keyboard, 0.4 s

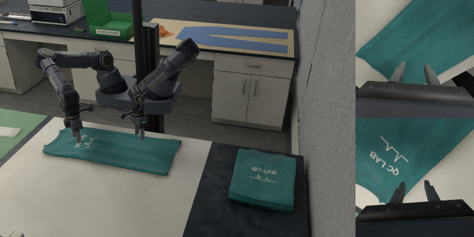R -493 1013 1438, -1 100 1, 54 1 -84, 46. L -185 1008 1457, 0 100 0, -53 0 85, 46. Base. Camera 1128, 0 53 85, 100 0 0

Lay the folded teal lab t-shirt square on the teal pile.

R> d46 f6 s3 q13 x1 L> a36 f6 w40 q13 x1
